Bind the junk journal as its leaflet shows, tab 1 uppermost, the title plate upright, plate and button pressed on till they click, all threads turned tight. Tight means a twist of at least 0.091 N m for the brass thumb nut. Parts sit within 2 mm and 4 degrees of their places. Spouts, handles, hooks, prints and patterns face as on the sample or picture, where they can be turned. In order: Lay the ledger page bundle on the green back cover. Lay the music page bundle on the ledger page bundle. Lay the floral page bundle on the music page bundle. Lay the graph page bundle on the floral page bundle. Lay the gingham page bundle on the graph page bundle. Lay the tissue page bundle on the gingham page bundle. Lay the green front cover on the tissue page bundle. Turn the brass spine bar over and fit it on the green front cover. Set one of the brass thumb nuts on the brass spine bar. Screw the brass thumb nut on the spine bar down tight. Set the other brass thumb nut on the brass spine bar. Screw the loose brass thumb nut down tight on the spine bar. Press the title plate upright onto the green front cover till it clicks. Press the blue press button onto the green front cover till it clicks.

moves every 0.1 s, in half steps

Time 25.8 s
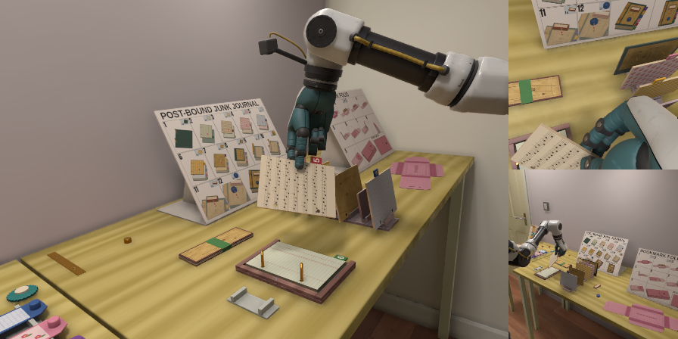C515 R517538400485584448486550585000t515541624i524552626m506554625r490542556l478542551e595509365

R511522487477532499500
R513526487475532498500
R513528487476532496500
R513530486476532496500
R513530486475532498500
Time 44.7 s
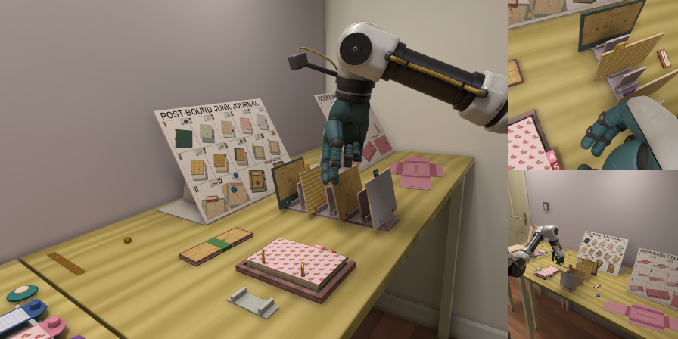C515 R532544400483587455501546589015t515532624i523562626m506562625r490540566l478539559e605516360

R526476515518468502500
R528478518518466502500
R530482519520466503500
R533484522520466503500
R536488523520466503500
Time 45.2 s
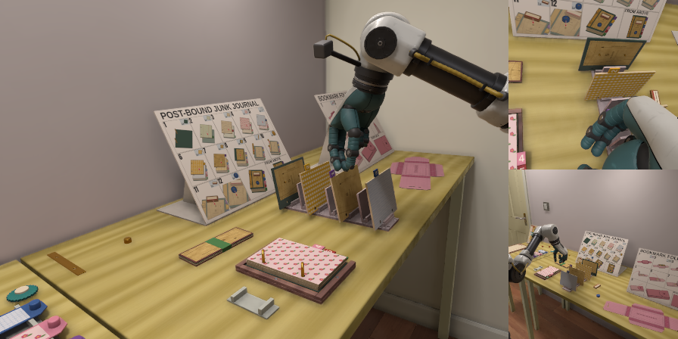C515 R540540406492594466473531591015t515532624i523562626m506562625r490540566l478539559e613520362

R540490526518466502500
R542494527518468502500
R543498529520468503500
R545500530520466503500
R547500531518466502500
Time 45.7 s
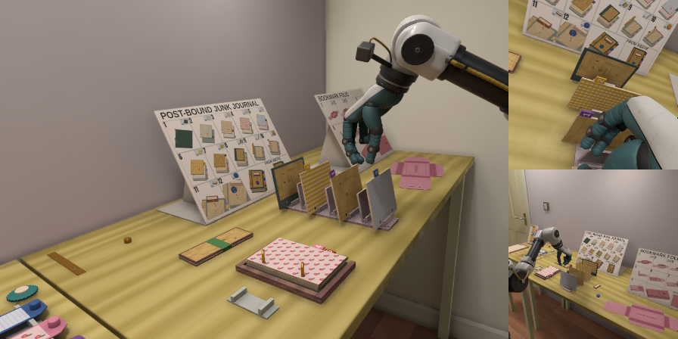C515 R551540414499598482447515583015t515532624i523562626m506562625r490540566l478539559e628523369

R547500531518466502500
R545502530520468503500
R539506528520468503500
R531514521516470501500
R522518516515474501500
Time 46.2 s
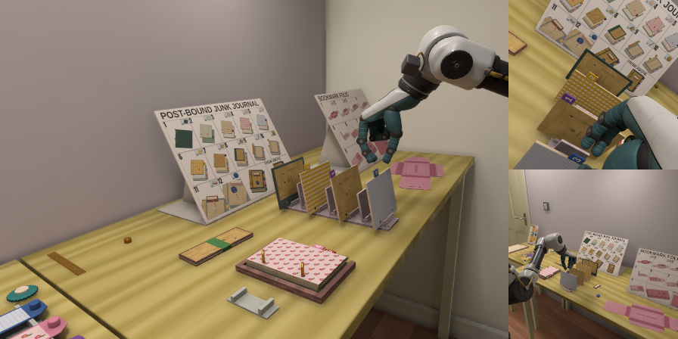C515 R561542422500600497425502567015t515532624i523562626m506562625r490540566l478539559e649520381

R511514510510484501500
R506508506506492502500
hold
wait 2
R499498497
hold
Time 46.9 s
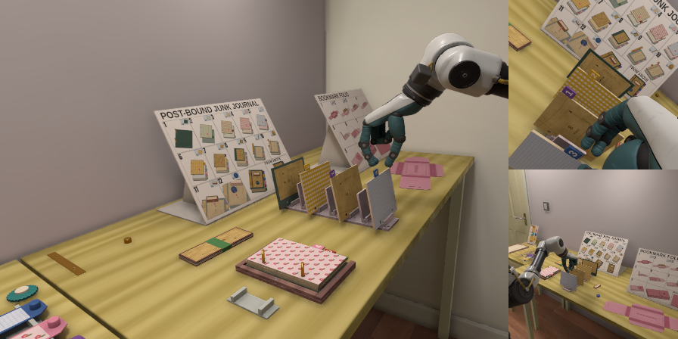C515 R562544424499600501422499562015t515532624i523562626m506562625r490540566l478539559e654519383

R497500497
hold
hold
hold
R498510499499500497500
R500524500
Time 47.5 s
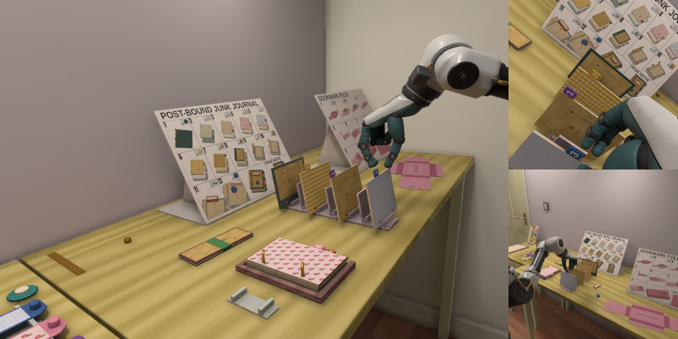C515 R562545424499600501422499562015t515532624i523562626m506562625r490540566l478539559e653519382

R501530498
R501526498
R499524497
R499520497
R499512497
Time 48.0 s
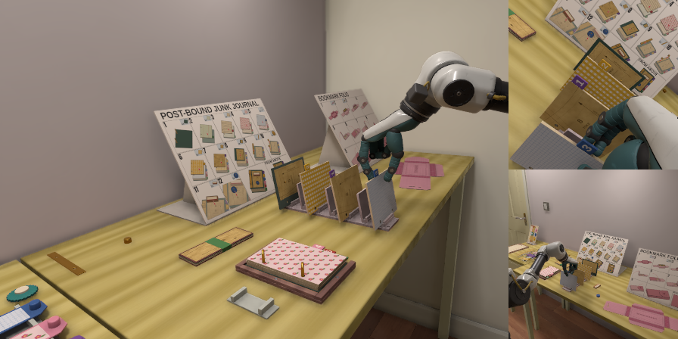C515 R562553424500600500422500562015t515532624i523562626m506562625r490540566l478539559e653520379

hold
hold
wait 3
R500496500
hold
hold
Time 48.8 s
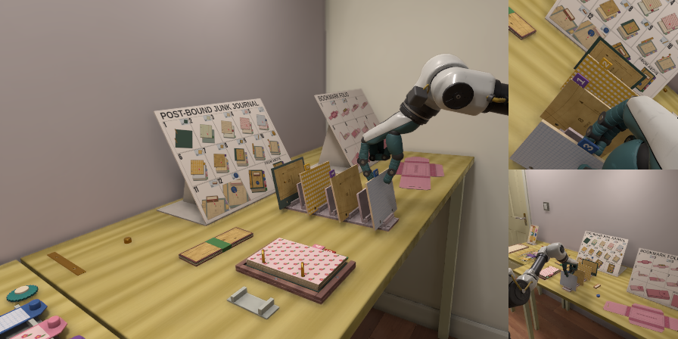C515 R562553424500600500422500562015t515532624i523562626m506562625r490540566l478539559e654520379

hold
Rt500504500i500494500m500495500
R499498497
Rt500504500i500493499m500494500
Rt500504500i500493499m500494500
Rt500504500m500494500
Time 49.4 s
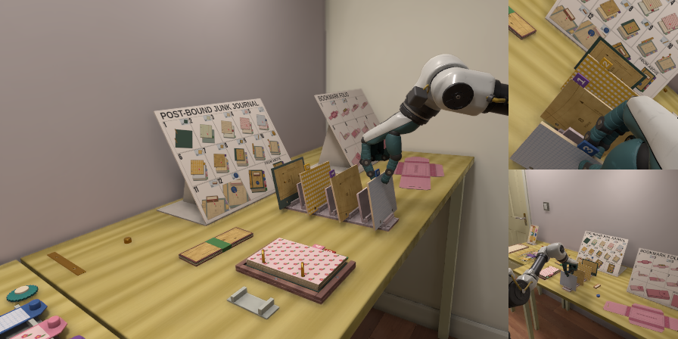C515 R562553424500600500422500562002t515537624i524553626m506554626r490540566l478539559e653520379

Rt500504500i500496500
Rt502516494i498493497m499493496r500500499l501500499
Rt504532483i496485492m498486490r500500497l501500498
Rt507543473i494479488m498480486l501500497
Rt507540474i495479488r500500497
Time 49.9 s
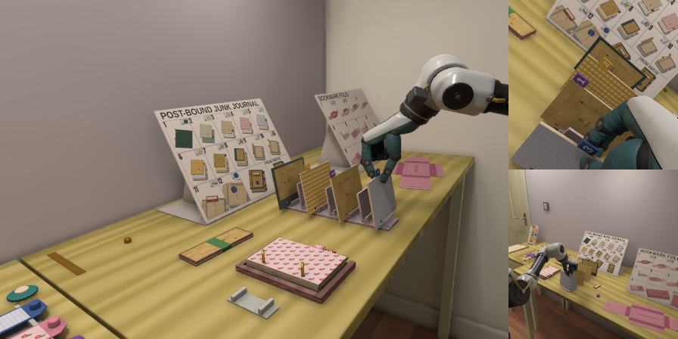C515 R562553424500600500422500562000t515540623i524552625m507552625r490540563l479539557e653520379

Rt506541475i494478488m496479487r500500497l501500498
Rt507540475l501501498
Rr500500497l500500498
hold
Rr500501497l500500498
hold
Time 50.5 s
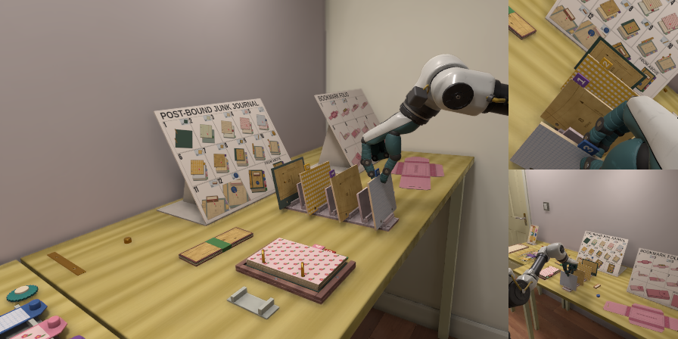C515 R562553424500600500422500562000t515540623i524552625m507552625r490541558l479540553e653520379

R498488499
R496474501r500501498l500501499
R493458502496504499500
R491450501492510499500
R489446496486518497500r499502499l500501499
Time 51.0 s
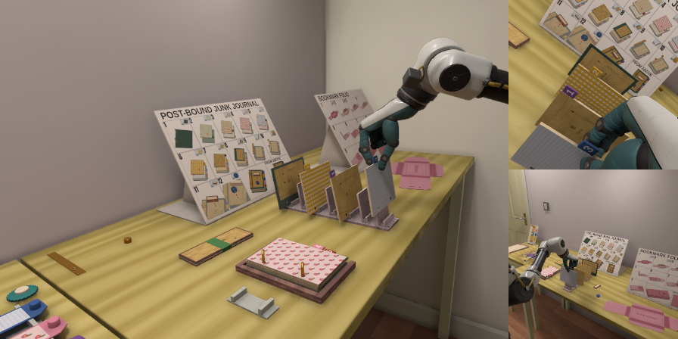C515 R561547425501600497424502565000t515540623i524552625m507552625r490542556l478541552e651519382

R484446490480526497500
R477454481478532497500
R467466472476532496500
R459482460476532496500
R451496452478532497500
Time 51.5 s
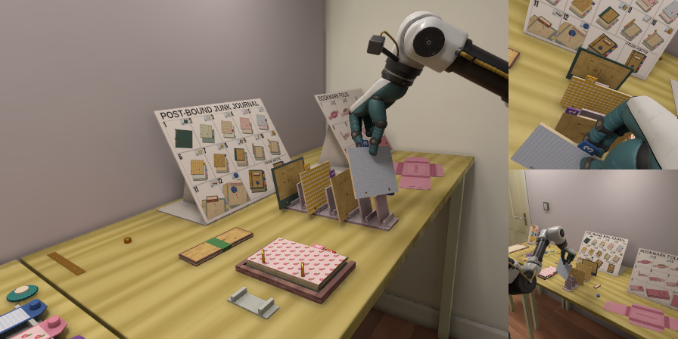C515 R554537419500598478443518580000t515540623i524552625m507552625r490543556l478542551e635520380

R445504445478532497500
R442506442476532496500
R442506442476532496500
R444508441477532499500
R449510446477532499500
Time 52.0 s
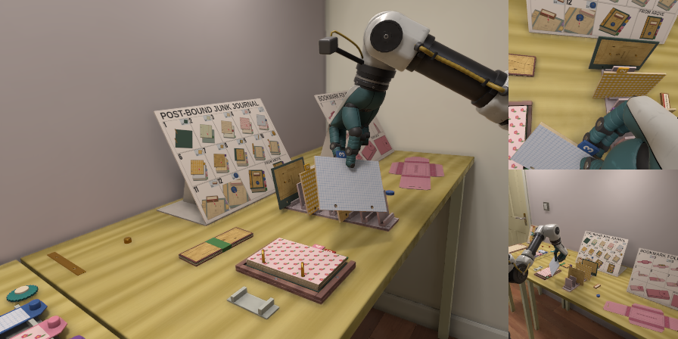C515 R538540402492590458470539587000t515540623i524552625m507552625r490543556l478542551e615520365

R453512452478532497500
R459512460476532496500
R466516469475532498500
R472518478477532499500
R478518484477532499500
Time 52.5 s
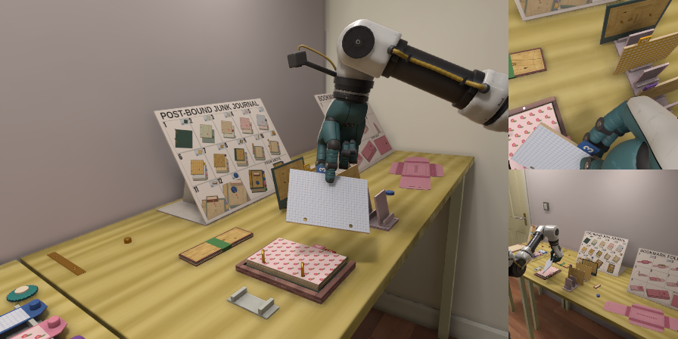C515 R528544394481580444496557582000t515540623i524552625m507552625r490543556l478542551e606516361

R483518488477532499500
R487522494476532496500
R491524497476532496500
R492524499477532499500
R494524500477532499500
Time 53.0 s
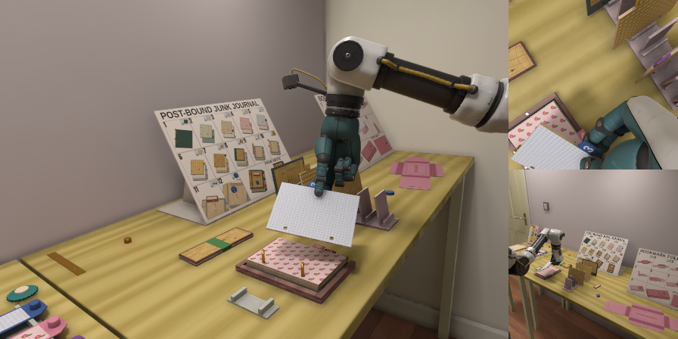C515 R524550393465568436519572566000t515540623i524552625m507552625r490543556l478542551e605515365

R496524501478532497500
R493522502478532497500
R493520502480530497500
R496516501482524498500
R499508497490514499500
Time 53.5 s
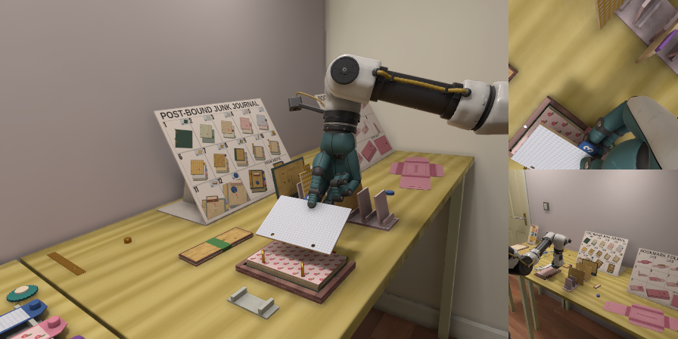C515 R522555393451558435534581547000t515540623i524552625m507552625r490543556l478542551e606514369

R501502498496506501500
hold
hold
Ri494477487
hold
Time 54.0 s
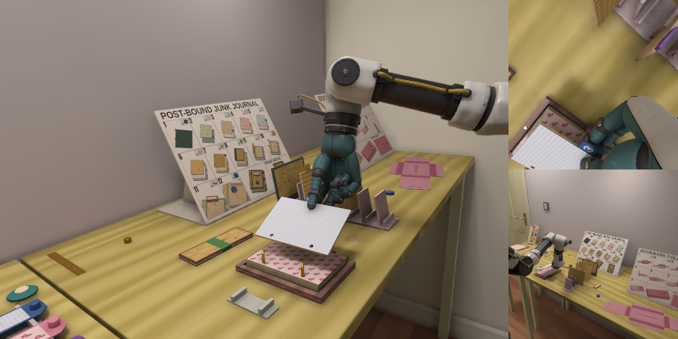C515 R522556393449557435535582544000t515540623i523552625m507552625r490543556l478542551e607515370

hold
hold
R503496497
hold
hold
hold
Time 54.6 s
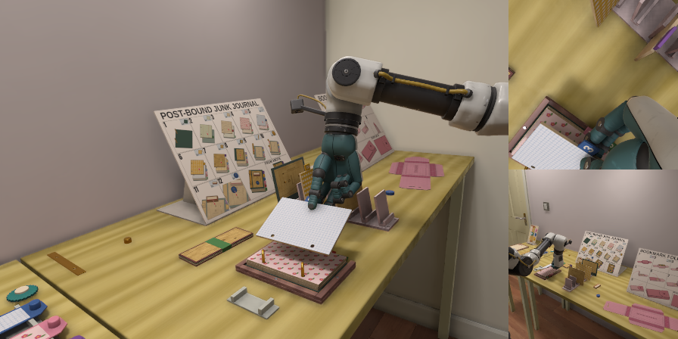C515 R522556393450557435535582544000t515540623i523552625m507552625r490543556l478542551e607515370

R496504492491502508500
R492514487483502513500
R493520485479502518500
R493520485479502518500
R494522487482502515500
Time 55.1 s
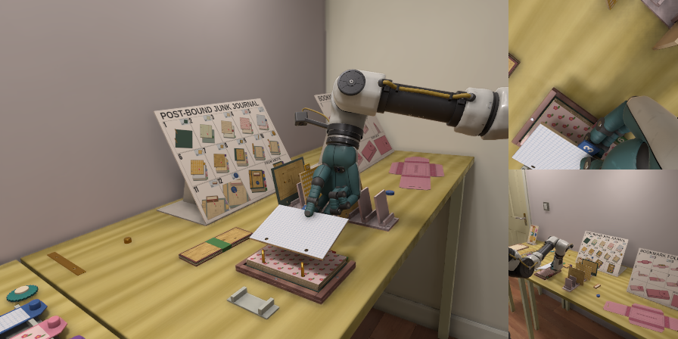C515 R520559391443542429527591532000t515540623i523552625m507552625r490543556l478542551e611516372

R495522490486502510500
R498518493
R499514496497500503500
R501510498
R503512499
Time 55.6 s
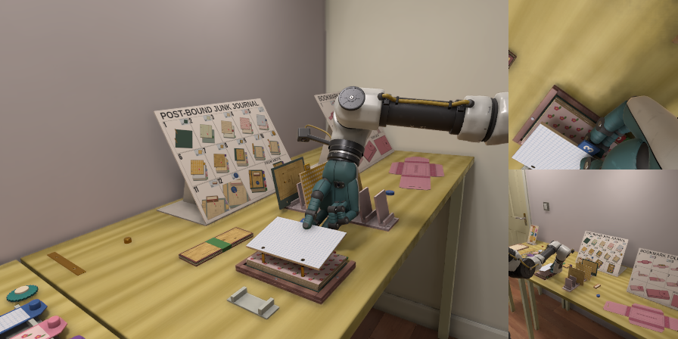C515 R519564389441534427522594526000t515540623i523552625m507552625r490543556l478542551e611516373

R501514498
R501516498
R499514496
R498508495
hold
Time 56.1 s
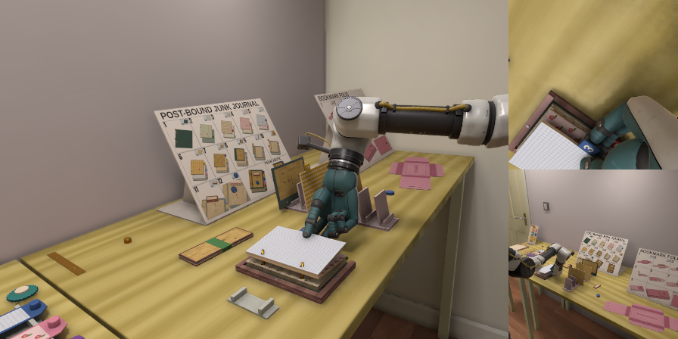C515 R519568389441534427522594526000t515540623i523552625m507552625r490543556l478542551e610515373

R499500496
hold
hold
R501498496505500498500t503522491i497488495m499489494
R499496496508500494500t500501500i500499500m500499500
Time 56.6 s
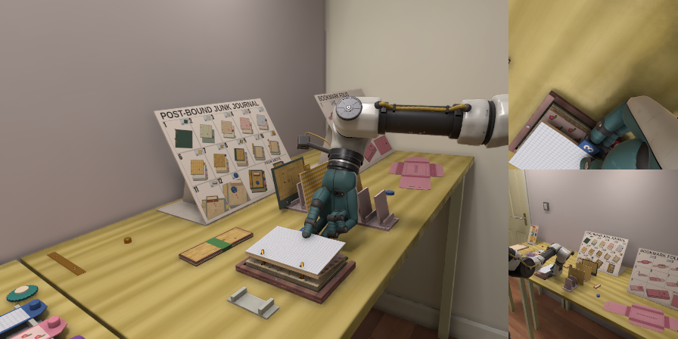C515 R519568390441535427522594527000t515540623i522552625m507552625r490543556l478542551e610515372

R500494494510498491500t500498500i500502500m500502500
R498490493511498491500t500497500i501504500m499504500
R499488496514498490500t500494500i500509500m500509500r500499502l500499501
R501488498514498490500t500493500i501508500m500510500r501496503l500500503
R507490504514500490500t500496500i501505500m499509500r500499505l500499503
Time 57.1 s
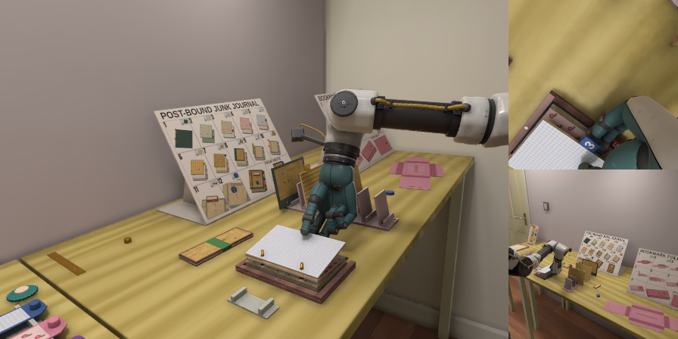C515 R519567389446547431529588537012t515533624i523561625m507559625r490541557l478541552e607515369

R513494513511500491500m499507500r500499504l501498506
R516496516511500491500r500501505
R515492518511500491500m500501500l500500503
R511474510517500489500m500497500r500500502l500500502
R507452504520498486500r500500502
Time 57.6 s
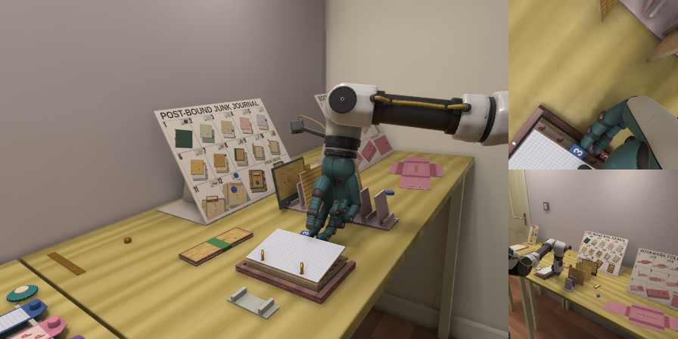C515 R522566394450559437537581547017t515531624i524562625m506565625r490541564l478540558e606515368

R499436502524494485500
R496432507528486486500r500500502l501500501
R498440512526476492500r500499501
R499452521524470498500
R502464526522468499500
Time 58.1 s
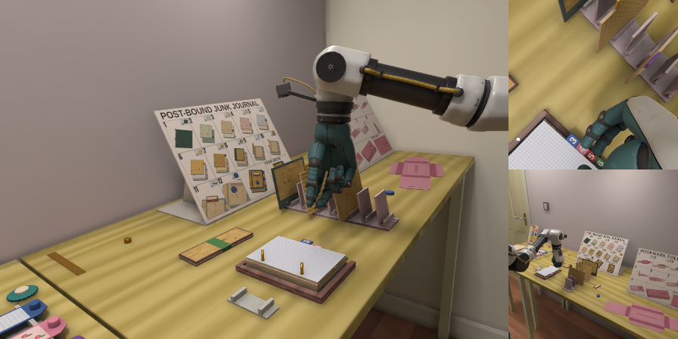C515 R522552397464576446534565568016t515531624i524562625m506563625r490540566l479539560e600512364

R500466525521466501500
R502468526520466503500
R500468525520466503500
R502470526520466503500
R501472528518466502500
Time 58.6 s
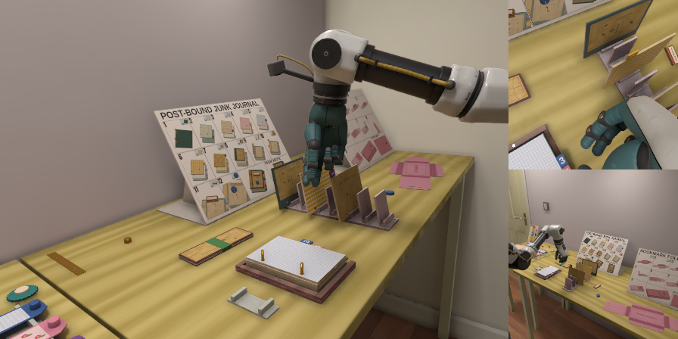C515 R523545404479585451510551585016t515531624i524562625m506563625r490540566l479539560e598511365

R504474531518466502500
R504476533520466503500
R507480536520466503500
R507482536520466503500
R507484541520466503500
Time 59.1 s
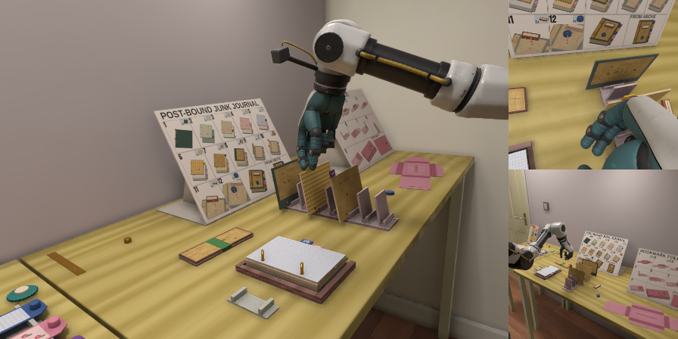C515 R524540414491592462482537591016t515531624i524562625m506563625r490540566l479539560e600510369

R510488546520468503500
R511490548520468503500
R512494551520466503500
R513496555518466502500
R515498556518466502500
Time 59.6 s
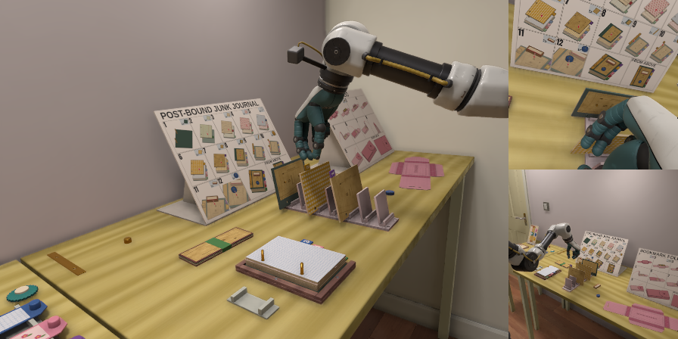C515 R527539428498597476455521587016t515531624i524562625m506563625r490540566l479539560e604511377

R515500556520466503500
R515500556520466503500
R515502556520468503500
R517504550518468504500
R517514537516470503500
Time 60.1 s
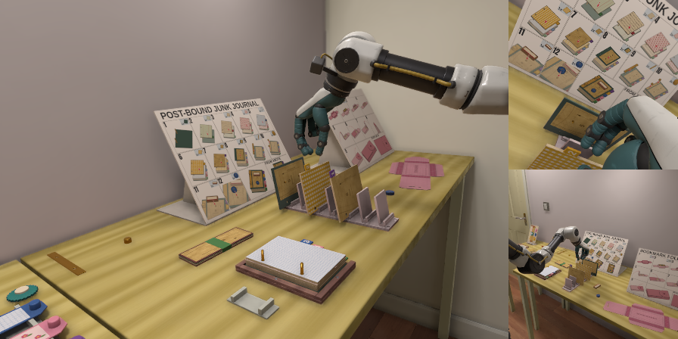C515 R530541442501600491433507574016t515531624i524562625m506563625r490540566l479539560e612510386

R515518524514474503500
R511514512510484501500
R507506504506492502500
hold
hold
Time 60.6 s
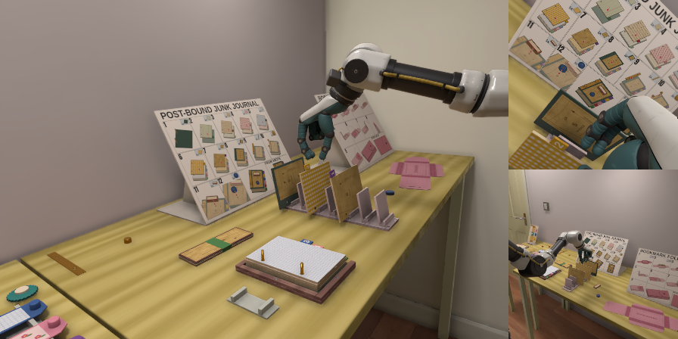C515 R533544447500600500422500562016t515531624i524562625m506563625r490540566l479539560e617511388

hold
R501510496
R503524497502500501500
R503530497
R501526498
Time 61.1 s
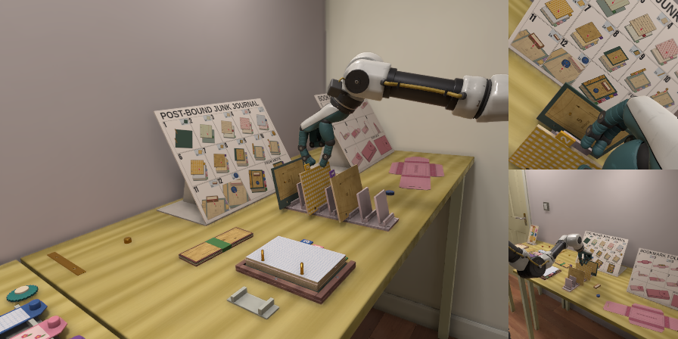C515 R533549447500600500422500562016t515531624i524562625m506563625r490540566l479539560e617512387

R501522498
R501520498
R501512498
hold
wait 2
Rt500503500i500495500m500496500
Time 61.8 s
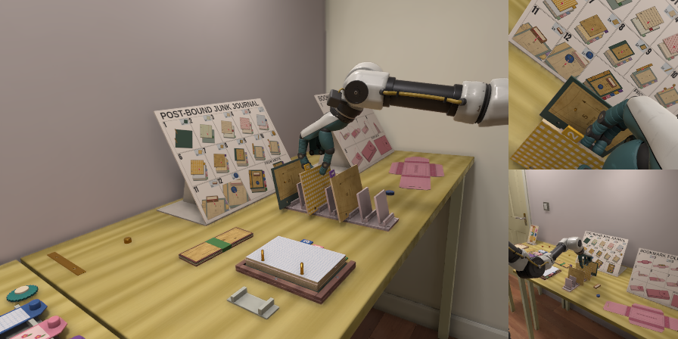C515 R533553447500600500422500562016t515531624i524562625m506563625r490540566l479539560e617512386

hold
Rt500503501i500495500m500496501
Rt500503501i500494500m500496501
Rt500504500i500495500m500495500
Rt500506500i500494500m500494500
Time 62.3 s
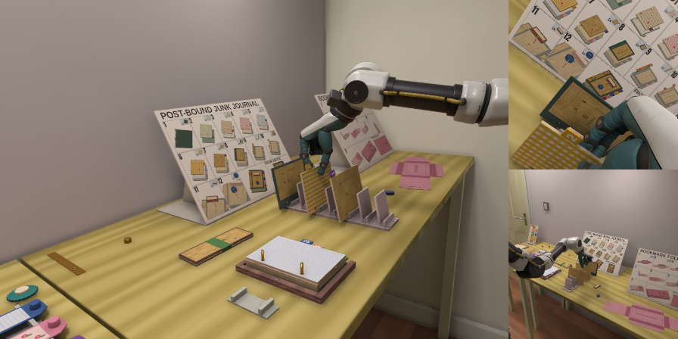C515 R533553447500600500422500562004t515536625i524554626m506556626r490540566l479539560e617512386

R501498498t500506500m500494500
Rt501509497i498495498m500497498
R501498496t503526488i496487494m499489493r500500498l500500498
Rt506540476i494480488m498482487r500500497
Rt507542473i494477487m498480487r500500497l501500497
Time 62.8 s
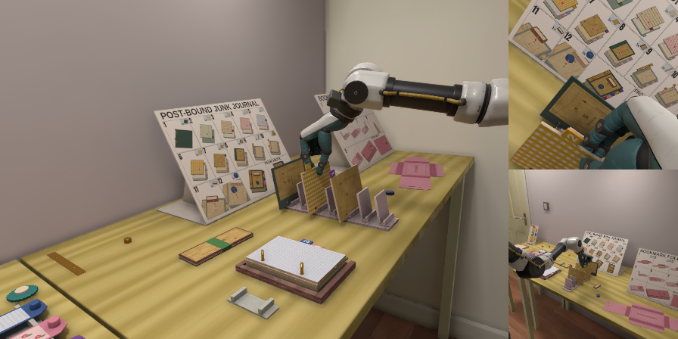C515 R533554447500600500422500562000t515540624i524552626m506553625r490540564l479539558e617512386

Rt507542473i493476487m498479486r500500497
R501496498t507541474r500500497l501500498
Rr500500497l500500498
Rr500500497l500500498
hold
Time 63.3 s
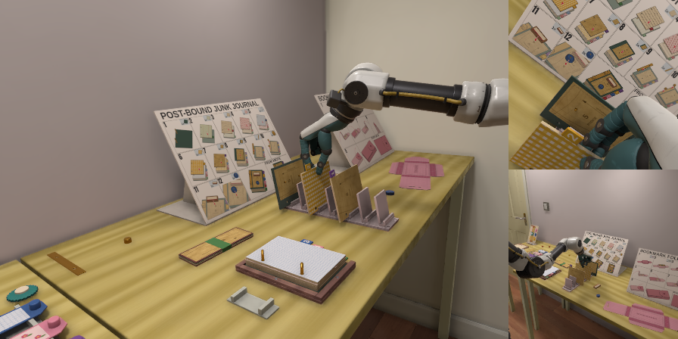C515 R533554447500600500422500562000t515540624i524552626m506553625r490540560l479540555e617512386

R501488498r500501497l500501498
R498472499
R489456494498502499500
R476446479496504499500r499501499l500501498
R459438459494508498500
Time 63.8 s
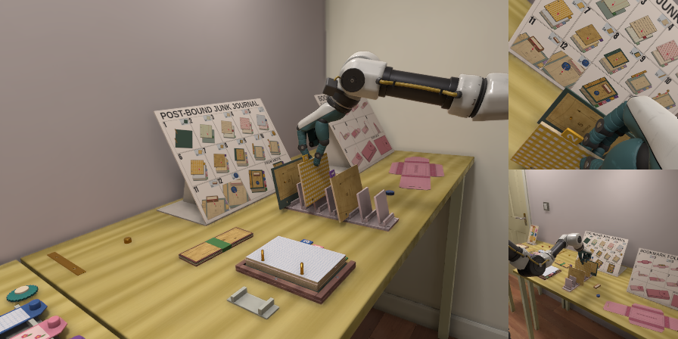C515 R530547446500600499423501563000t515540624i524552626m506553625r490541557l479541552e614511386

R447430439492512499500
R442432429488518498500r500502499
R444436424486520497500
R452452424482524498500
R467472430478528497500
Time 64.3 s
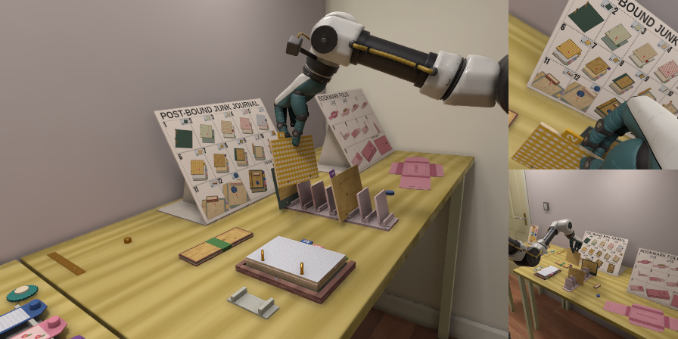C515 R516532429500599488434509574000t515540624i524552626m506553625r490543556l478541551e598506376

R481492438476532496500
R490502444475532498500
R495510447475532498500
R499512449475532498500
R501514454476532496500
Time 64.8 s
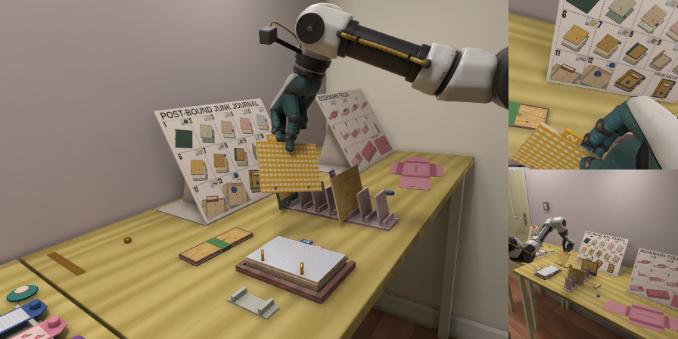C515 R513533414496594467457528586000t515540624i524552626m506553625r490543556l478541551e592505369

R504518457476532496500
R506520464475532498500
R507520467477532499500
R508522469477532499500
R512524470476532496500
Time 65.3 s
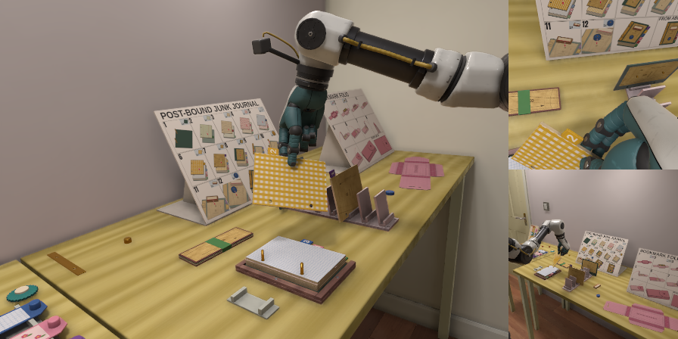C515 R514538405486586451483547587000t515540624i524552626m506553625r490543556l478541551e593506367

R513524475476532496500
R514524477475532498500
R515526480475532498500
R517528482475532498500
R518528483476532496500
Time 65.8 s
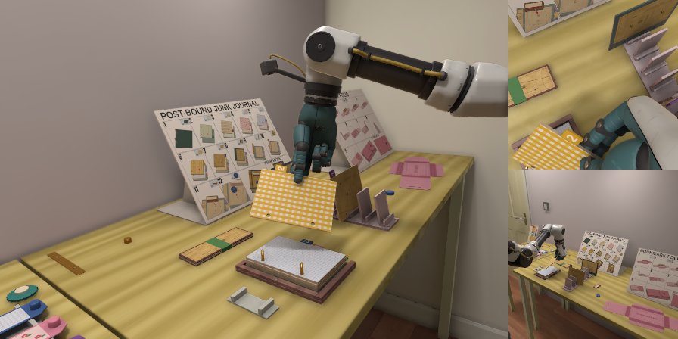C515 R517545399472574439508565576000t515540624i524552626m506553625r490543556l478541551e597509367

R518528483476532496500
R518528483477532499500
R518530483477532499500
R518528483477532499500
R518524485478530497500
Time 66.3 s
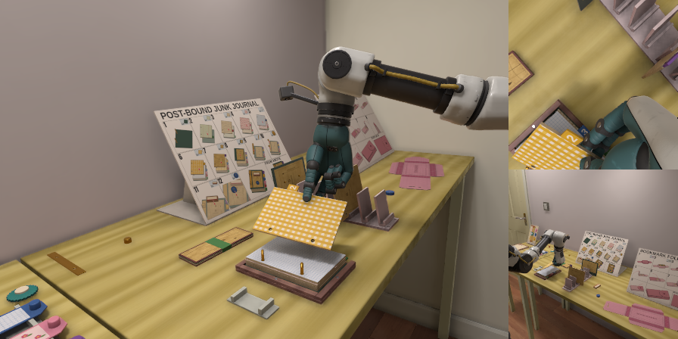C515 R520553395456562435528578555000t515540624i524552626m506553625r490543556l478541551e604513369

R513520486482522498500
R508510490490514499500
R504504495496506501500
hold
hold
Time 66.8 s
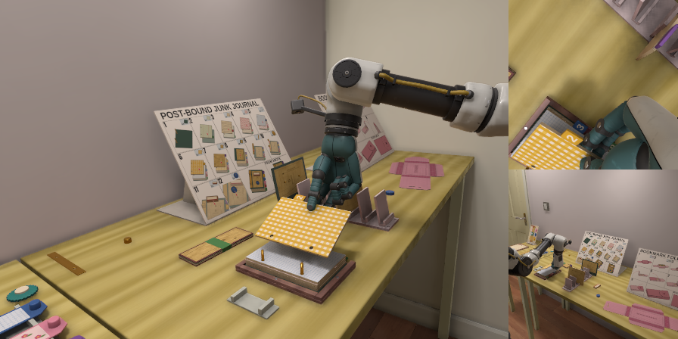C515 R522556393449556435535583544000t515540624i524552626m506553625r490543556l478541551e607515369

hold
R499506491489502507500
R494516485478504516500
R493522483472504520500
R493522483472504520500
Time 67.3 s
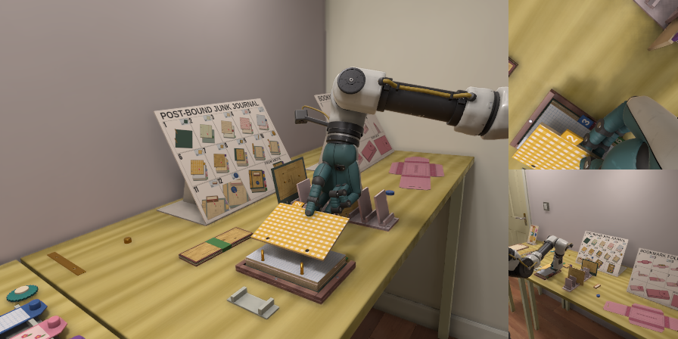C515 R521559391444546431530589536000t515540624i524552626m506553625r490543556l478541551e610516372

R494522485477502518500
R497522490485502512500
R498518495494500506500
R499514496
R501512496500500500500
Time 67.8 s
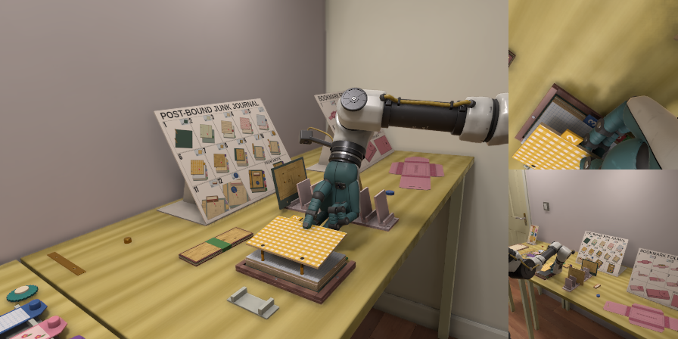C515 R519564389439530426520595522000t515540624i524552626m506553625r490543556l478541551e612516374

R503512497
R503512499503500499500
R501510498505500498500
R501504498
hold
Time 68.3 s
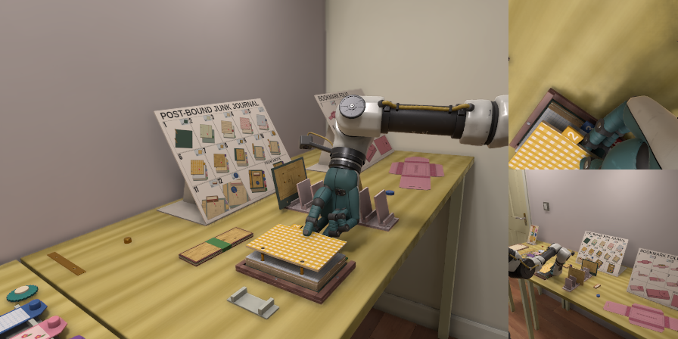C515 R519567389440532427521595524000t515540624i524552626m506552625r490543556l478541551e612516373

hold
R501496498502500494500
R499490497505500491500
R499492497504500493500
R499494497503498497500
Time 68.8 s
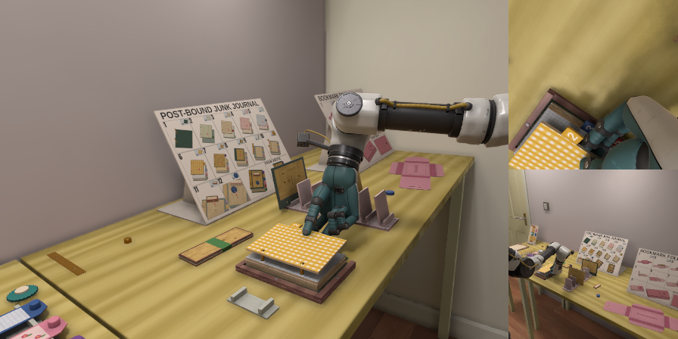C515 R519567389441536428525593526000t515540624i524552626m506552625r490543556l478541551e610515372

R501498498
hold
hold
hold
R501496498503500499500t503523490i496487494m499489494
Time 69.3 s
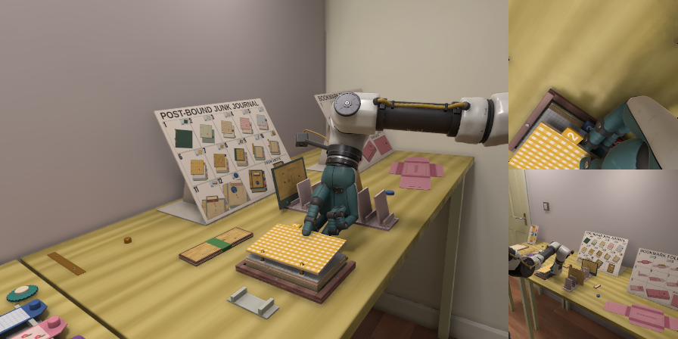C515 R519567389442537427525593526000t515540624i524552626m506552625r490543556l478541551e609515372

R501496498508500496500t501500500i500499500m500499500
R499494497510498495500t500498500i500502500m500502500
R499494497511498493500t500497500i501504500m500504500
R499496497513498494500t500494500i501513501m500508500r500499502l500499501
R501496498515498493500t500493500i500509499m500507500r500500504l501497503
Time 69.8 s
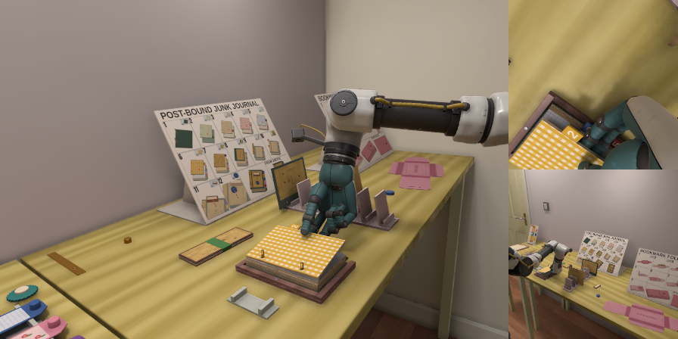C515 R519567389445546430530589535010t515534624i524561626m507558625r490542557l478541552e607515370

R507494504518498489500t500496500i500504499r500499503l501498505
R511490510520500484500t500499500m500504501r500498506
R508468507524500481500i500499500m499503501l500500502
R502442501525498481500m500501500r500501503l500500502
R502432501529490484500r500500502
